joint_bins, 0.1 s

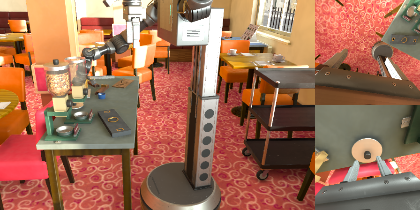R joints 44 19 -49 57 -50 -53 98, 641 -240 73, 33 -8 -94, 22 98 0, 50. L joints -16 131 12 114 -65 33 132, 405 489 516, 0 0 -100, 0 -100 0, 110. Torso joints 913. Base. Camera 584 1456 668, -25 -89 -37, -96 27 1

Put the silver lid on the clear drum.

129 125 124 116 138 136 120 117 128 128 128 128 128 128 128 255 128 128 128 128
